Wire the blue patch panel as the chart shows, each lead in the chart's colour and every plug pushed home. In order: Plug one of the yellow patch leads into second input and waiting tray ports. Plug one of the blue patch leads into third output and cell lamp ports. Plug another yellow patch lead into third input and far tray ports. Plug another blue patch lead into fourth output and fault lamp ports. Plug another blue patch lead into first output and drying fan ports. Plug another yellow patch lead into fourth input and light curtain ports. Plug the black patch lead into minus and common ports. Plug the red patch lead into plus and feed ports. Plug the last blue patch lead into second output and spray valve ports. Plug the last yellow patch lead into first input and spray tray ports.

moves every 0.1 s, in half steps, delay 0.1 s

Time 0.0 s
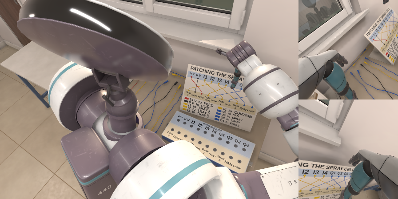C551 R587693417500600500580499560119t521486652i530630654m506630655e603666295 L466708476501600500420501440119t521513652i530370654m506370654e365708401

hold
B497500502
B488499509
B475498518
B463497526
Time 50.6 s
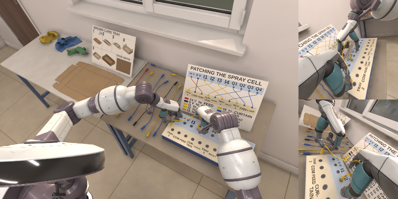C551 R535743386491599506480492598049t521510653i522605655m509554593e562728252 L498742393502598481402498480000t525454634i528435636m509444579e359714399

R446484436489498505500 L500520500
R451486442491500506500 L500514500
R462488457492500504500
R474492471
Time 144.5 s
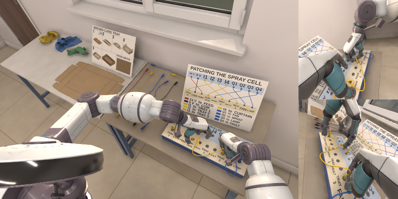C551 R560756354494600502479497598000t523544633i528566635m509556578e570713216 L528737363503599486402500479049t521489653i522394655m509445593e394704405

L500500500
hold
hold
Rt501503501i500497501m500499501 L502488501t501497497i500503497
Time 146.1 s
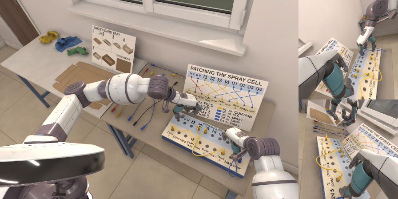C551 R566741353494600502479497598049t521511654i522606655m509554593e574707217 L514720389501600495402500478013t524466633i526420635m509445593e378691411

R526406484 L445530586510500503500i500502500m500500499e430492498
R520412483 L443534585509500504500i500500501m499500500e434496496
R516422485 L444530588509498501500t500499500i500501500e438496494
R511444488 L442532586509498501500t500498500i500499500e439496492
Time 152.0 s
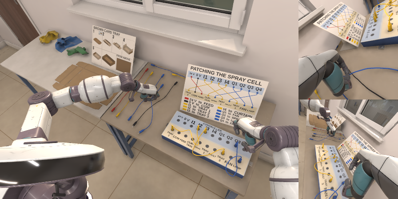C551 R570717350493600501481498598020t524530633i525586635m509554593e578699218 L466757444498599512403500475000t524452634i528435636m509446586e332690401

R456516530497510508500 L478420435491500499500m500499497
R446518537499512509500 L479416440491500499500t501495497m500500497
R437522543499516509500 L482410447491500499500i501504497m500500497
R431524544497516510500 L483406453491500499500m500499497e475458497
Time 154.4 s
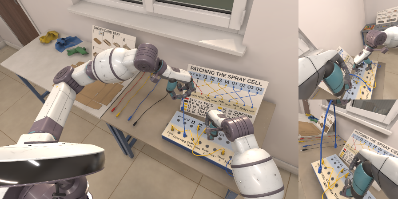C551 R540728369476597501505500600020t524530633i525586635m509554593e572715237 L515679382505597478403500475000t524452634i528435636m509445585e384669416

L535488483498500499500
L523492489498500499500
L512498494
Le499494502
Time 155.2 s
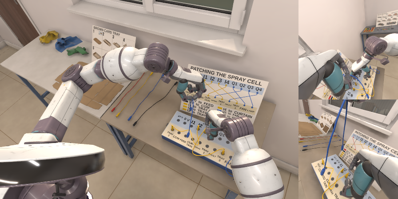C551 R540728369476597501505500600020t524530633i525586635m509554593e572715237 L522677379506597477403500474000t524452634i528435636m509445585e390668416

hold
hold
hold
hold
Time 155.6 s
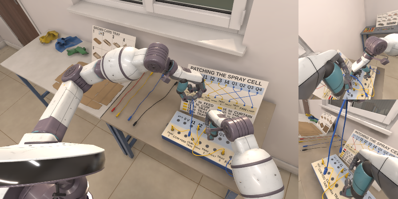C551 R540728369476597501505500600020t524530633i525586635m509554593e572715237 L522677379506597477403500474000t524452634i528435636m509445585e390668416

hold
hold
hold
hold
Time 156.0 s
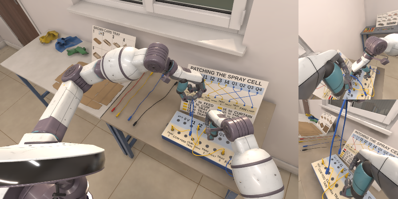C551 R540728369476597501505500600020t524530633i525586635m509554593e572715237 L522677379506597477403500474000t524452634i528435636m509445585e390668416

hold
hold
hold
hold
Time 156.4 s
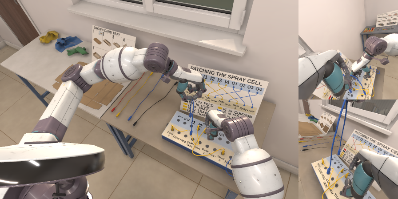C551 R540728369476597501505500600020t524530633i525586635m509554593e572715237 L522677379506597477403500474000t524452634i528435636m509445585e390668416

hold
hold
hold
hold
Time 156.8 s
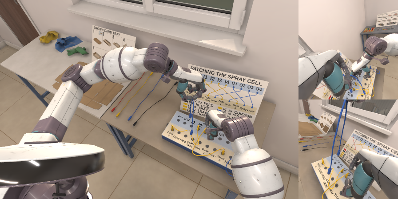C551 R540728369476597501505500600020t524530633i525586635m509554593e572715237 L522677379506597477403500474000t524452634i528435636m509445585e390668416

hold
hold
hold
hold
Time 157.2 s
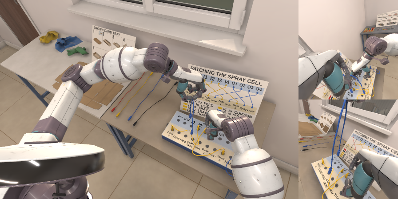C551 R540728369476597501505500600020t524530633i525586635m509554593e572715237 L522677379506597477403500474000t524452634i528435636m509445585e390668416

R493500500500500503500
R484500501501500506500
R473500500500500507500
R463498500500500507500
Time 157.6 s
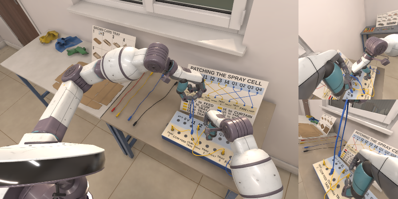C551 R536728369473596501505500600020t524530633i525586635m509554593e571716238 L522677379506597477403500474000t524452634i528435636m509445585e390668416

R460498501501500506500e495504506
R462498502499500504500
R470500500
R482500501 L500500500
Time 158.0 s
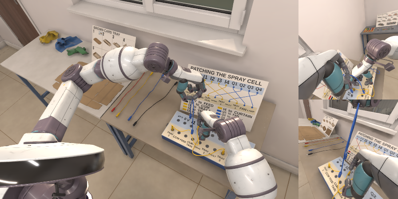C551 R529727370470595501505501600020t524530633i525586635m509554593e570717239 L522677379506597477403500474000t524452634i528435636m509445585e390667416

R492500501
hold
L500500500
hold
hold
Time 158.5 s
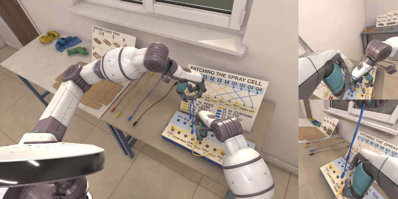C551 R527727370469595501505501600020t524530633i525586635m509554593e570718240 L522677379506597477403500474000t524452634i528435636m509445585e390667416

R496498502501500498500t500503500i500497500
R490498503t500505500i500495500
R485498504500500497500
R480498503500500497500i501495500
R480498503i501495500
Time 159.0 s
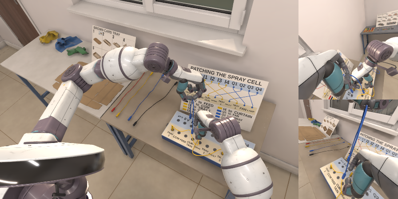C551 R526727370471596501506500600013t524534633i526582635m509554593e570718241 L522677379506597477403500474000t524452634i528435636m509445585e390667416

R486500502t500501500i501495500
R493500500t500502500i500495500
Rt500503500i500495500
Rt500504500i500495500
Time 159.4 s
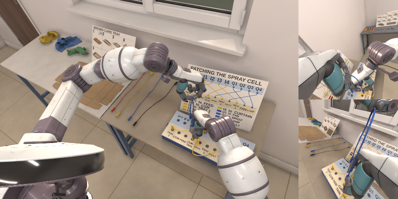C551 R522727371471596501506500600008t524536633i527576635m509554593e569719243 L522677379506597477403500474000t524452634i528435636m509445585e390667416

Rt500504500i501495500
Rt500504500i501495500
Rt500504500i501495500
Rt500504500i500495500
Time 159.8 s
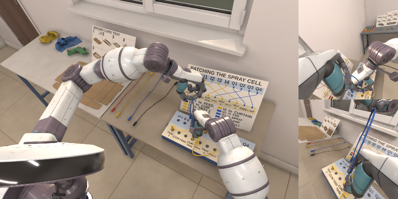C551 R522727371471596501506500600001t524541633i528569635m509554593e569719243 L522677379506597477403500474000t524452634i528435636m509445585e390667416

Rt500505500i500495500
Rt500505499i501496499
Rt500505500i501496499
Rt500501499i500499499
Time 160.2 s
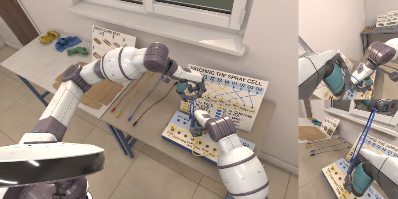C551 R522727371471596501506500600000t524545634i528565636m509554593e569719243 L522677379506597477403500474000t524452634i528435636m509445585e390667416

Rt500503498i500497498m500500499
R501498498t500506497i501494497m500499496
R508492496 L493500502
R514482491m500500496 L484498508
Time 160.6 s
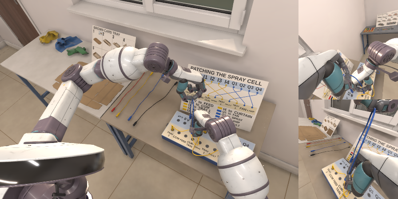C551 R523727371471596501506500600000t524545634i528565636m509554591e569719243 L522677379506597477403500474000t524452634i528435636m509445585e390667416

R525466483m500500496 L472498514
R533450479m500500496 L461498519
R536432482m500500496 L454496523
R532420486 L454494523500496500500
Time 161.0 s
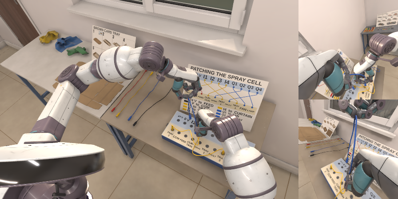C551 R529718367471596502506500600000t524545634i528565636m509554585e573713239 L515677382506597477403500474000t524452634i528435636m509445585e381668416

R526410494m500500496 L460492521500490500500
R517404500 L472492514500484500500
R511402505m500501497 L485490507500480500500
R509402509 L494490501499478502500
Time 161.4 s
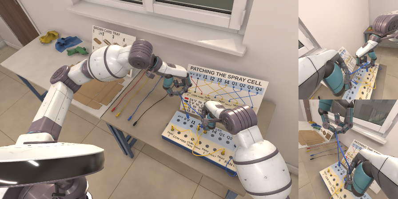C551 R533698366471596502506500600000t524545634i528565636m509554581e577704246 L507675386509597477406501466000t524452634i528435636m509445585e374667416

R509400509 L498492499499482502500
R509400509m500501499 L501496498500488500500
R506400509
R500402510
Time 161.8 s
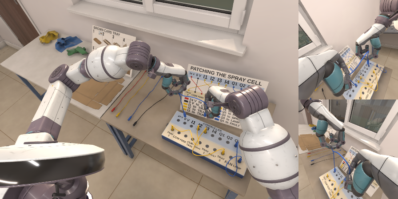C551 R535680367471596502506500600000t524545634i528565636m509555580e580697254 L507674386511597478411500455000t524452634i528435636m509445585e375666416

R495402511
R489404512
R487412511
R487428508
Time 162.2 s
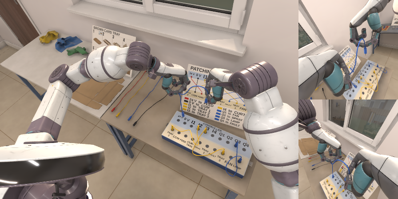C551 R534656370471596502506500600000t524545634i528565636m509556579e581683269 L507674386511597478411500455000t524452634i528435636m509445585e375666416

R491448506
R495466504
R498484503
hold
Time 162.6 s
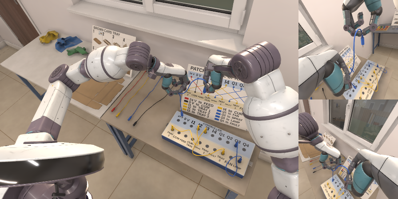C551 R532646371471596501506500600000t524545634i528565636m509556579e581678274 L507674386511597478411500455000t524452634i528435636m509445585e375666416

hold
hold
hold
hold
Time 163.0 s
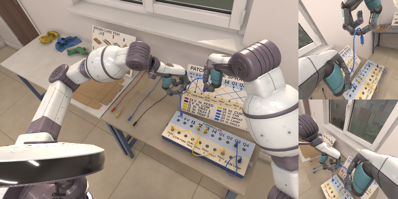C551 R532646371471596501506500600000t524545634i528565636m509556579e581678274 L507674386511597478411500455000t524452634i528435636m509445585e375666416

hold
hold
Lt500498498i500501498m500500501
Lt500505499i499493499m500500503
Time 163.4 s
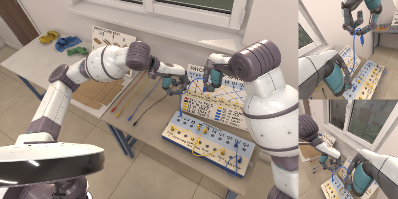C551 R532646371471596501506500600000t524545634i528565636m509556579e581678274 L507674386511597478411500455000t524452634i528435636m509445585e375666416

Lt500513500i498484500m500502505
Lt500517500i498481500m500501505
Lm499500505
Li499494500
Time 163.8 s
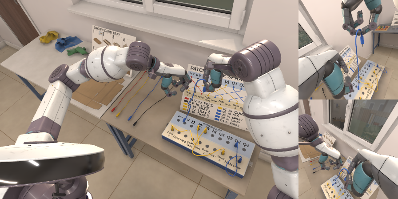C551 R532646371471596501506500600000t524545634i528565636m509556579e581678274 L507674386511597478411500455009t524464633i526420635m509447590e375666416

Lm500499502
hold
hold
L500502500
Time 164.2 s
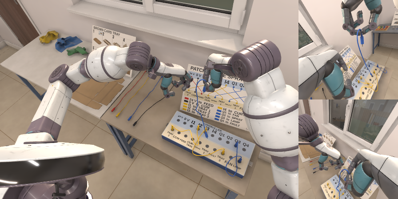C551 R532646371471596501506500600000t524545634i528565636m509556579e581678274 L507674386511597478411500455019t524470633i525414635m509446593e375666416

L500504500
L500506500
L502510501
L503522502e496504499
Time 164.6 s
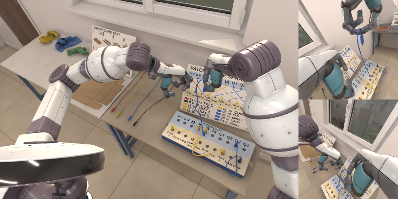C551 R532646371471596501506500600000t524545634i528565636m509556579e581678274 L507674386511597478411500455019t524470633i525414635m509446593e375666416

L506538505
L511556508
L516572509
R500500500 L517582510
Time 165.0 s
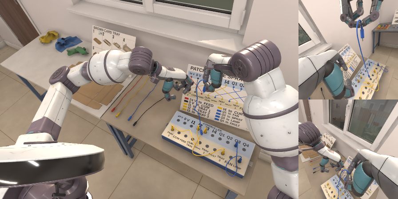C551 R532646371471596501506500600000t524545634i528565636m509556579e581678274 L509684387511597478411500455019t524470633i525414635m509446593e374672416

L516584509
L515584506e499536492
L514580501
L515576496
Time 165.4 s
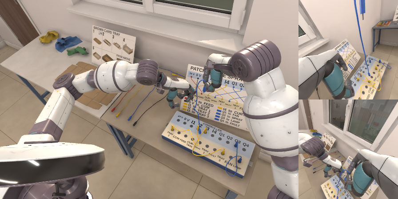C551 R532646371471596501506500600000t524545634i528565636m509556579e581678274 L513702389511597478411500455019t524470633i525414635m509446593e374681414

L514576491
L514572491
L513568492e506530492
L510560493
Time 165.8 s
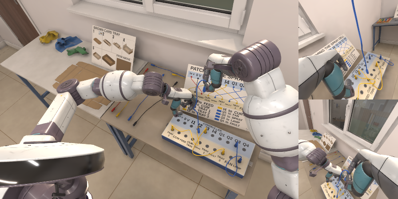C551 R532646371471596501506500600000t524545634i528565636m509556579e581678274 L516716387511597478411500455019t524470633i525414635m509446593e375688412

L509548494
L506534495
L504518498
L501508498
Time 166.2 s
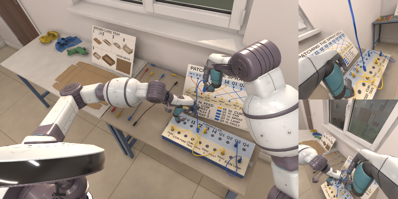C551 R532646371471596501506500600000t524545634i528565636m509556579e581678274 L518727386511597478411500455019t524470633i525414635m509446593e376693411

hold
L500500500502500501500
hold
L500500500500500500500
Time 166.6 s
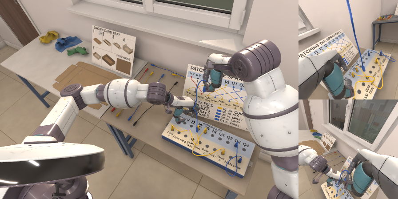C551 R532646371471596501506500600000t524545634i528565636m509556579e581678274 L518728386511597478411500455019t524470633i525414635m509446593e376693410

hold
hold
hold
hold
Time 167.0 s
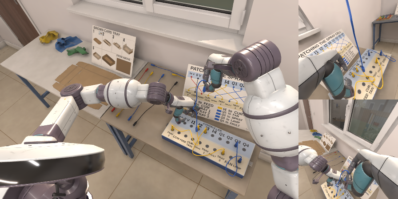C551 R532646371471596501506500600000t524545634i528565636m509556579e581678274 L518728386511597478411500455019t524470633i525414635m509446593e376693410

hold
hold
hold
L505498496498500499500
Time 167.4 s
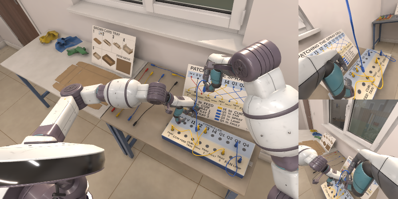C551 R532646371471596501506500600000t524545634i528565636m509556579e581678274 L518728386511597478411500455019t524470633i525414635m509446593e376693410

L511496491497500498500
L517496483494500498500
L521496478494500498500
L522496474495500496500
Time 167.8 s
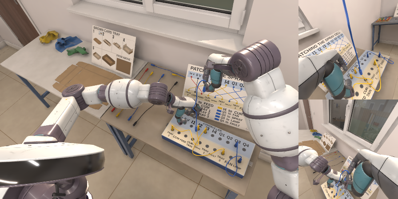C551 R532646371471596501506500600000t524545634i528565636m509556579e581678274 L521727383512596475411500455019t524470633i525414635m509446593e379695410

L519496474
L513498479
L508500486
L503500492
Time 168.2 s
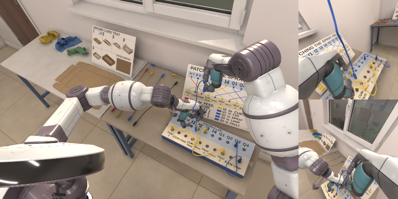C551 R532646371471596501506500600000t524545634i528565636m509556579e581678274 L524727378513596474411500455019t524470633i525414635m509446593e382696410

hold
hold
hold
L502500497t500497500i500504500e503492502
L503502492502500501500t500495500i501505500
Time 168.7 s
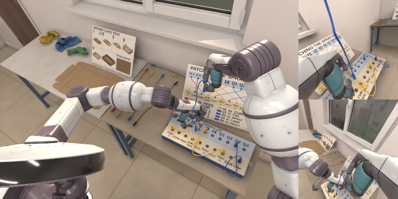C551 R532646371471596501506500600000t524545634i528565636m509556579e581678274 L524727378514596474411500455019t524470633i525414635m509446593e383696409

L506502485503500502500i501505500
L507502480i501505500
L507500483t500498500i500505500
L507500488i500505500
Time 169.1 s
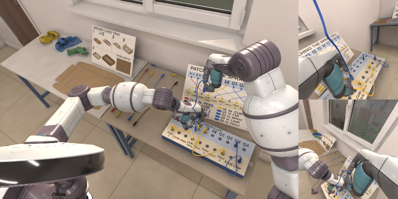C551 R532646371471596501506500600000t524545634i528565636m509556579e581678274 L525727375513596475411500455011t524465633i526420635m509446593e385695410

Lt500498500i500505500
Lt500497500i501505500
Lt500496500i501505500
Lt500496500i501505500
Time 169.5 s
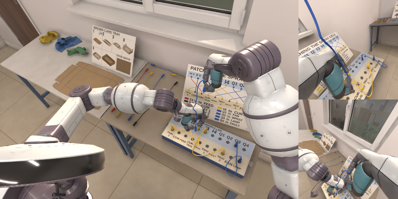C551 R532646371471596501506500600000t524545634i528565636m509556579e581678274 L526727373512596475411500455006t524462633i527427636m509446593e386696409

Lt500496500i500505500
Lt500496500i500505500
Lt500496500
Lt500495500i500503500
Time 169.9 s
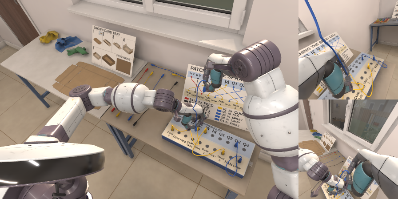C551 R532646371471596501506500600000t524545634i528565636m509556579e581678274 L526727373512596475411500455000t524457634i528434636m509446593e386696409

Lt500495500i501505499
Lt500495499
Lt500498499i500502499
Lt500496497i501504497m500500498
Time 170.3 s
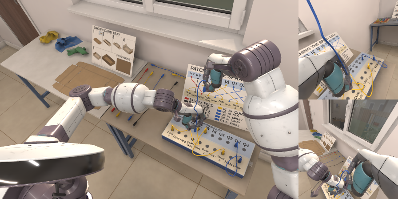C551 R532646371471596501506500600000t524545634i528565636m509556579e581678274 L526727373512596475411500455000t524455635i528435637m509446593e386696409

R501500498 Lt500494497i501506496m500501496
R508504493
R519508484 Lm500500496
R535514469 Lm500500496
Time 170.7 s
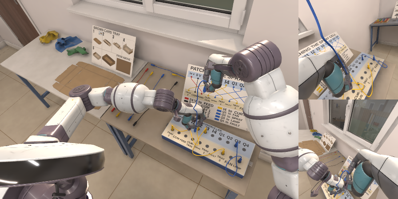C551 R532646370471596501506500600000t524545634i528565636m509556579e581678273 L526727374513596475411500455000t524455634i528435636m509446590e386696409

R550520455 Lm500500496
R563526444 Lm500500496
R570530437 Lm500500496
R573530434 L501502498m500500496
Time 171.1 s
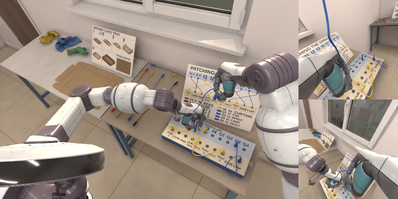C551 R544651360471596502506500600000t524545634i528565636m509556579e584683256 L526727373513596475411500455000t524455634i528435636m509446584e386696409

R573530434 L505502496m500500496
R573532434 L514504491502504501500m500499497
R572534436 L526506484503508502500
R568538441498498499500 L544508473503514502500m500498499
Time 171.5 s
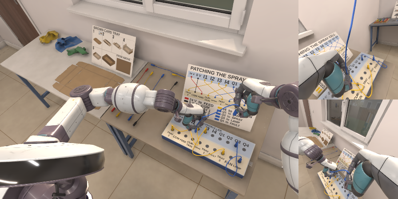C551 R558657347471596502506500600000t524545634i528565636m509556579e585685240 L527727373512596476410500456000t524455634i528435636m509446580e388696409

R560544448498496499500 L558510465505518504500
R545560461498494499500 L565514458505520504500e577494489
R530574475500492497500 L568516458505520504500e577492487
R514588488498490496500 L562522463504518501500e569498483
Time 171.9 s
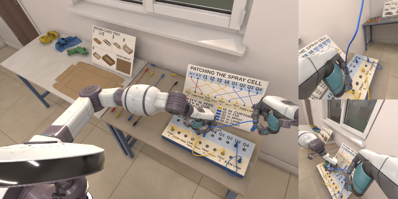C551 R571669335472596500502500600000t524545634i528565636m509556579e582688219 L540730364506597478405499469000t524455634i528435636m509444579e406695407

R504596495498488496500 L550528469504514501500
R497602500499488494500 L534538478502510501500
R499602502499488494500 L521544485502506501500
R499602502499488494500 L509548494
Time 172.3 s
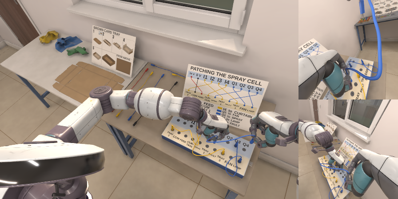C551 R572690334476597497493501600000t524545634i528565636m509556579e578694212 L550737359502598480402498479000t524455634i528435636m509444579e415698403

R497602500501486496500 L502544497
R498602499501486496500 L499536502
R500600500501490496500 L499528502
R499596502500492497500 L500518500
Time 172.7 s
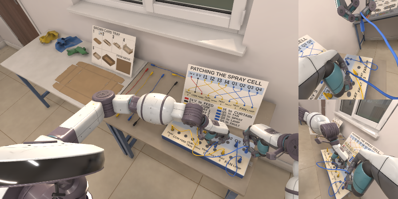C551 R572710334479598495485502599000t524545634i528565636m509556579e575700209 L551745358502598480402498479000t524455634i528435636m509444579e415701401

R497592500500494497500 L500512500
R498580499500496497500
R500566500
R500546500
